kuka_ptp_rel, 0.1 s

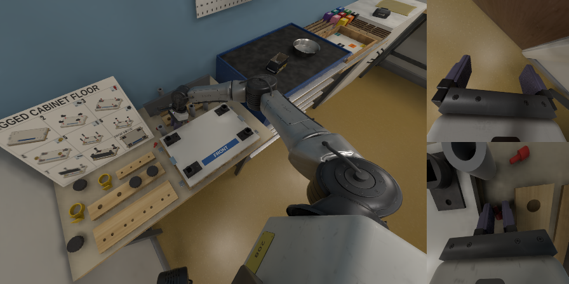R joints 70 43 -86 74 -81 61 -54, 617 -258 861, 9 41 -91, 98 -21 0, 19. L joints 24 -10 138 48 6 9 139, 78 362 393, -31 43 -84, 93 31 -19, 94. Torso joints 339. Base. Head -51 62. Camera 200 -50 1469, 30 -37 -88, -78 -63 0

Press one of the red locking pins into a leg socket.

R: GRIP(15.6)
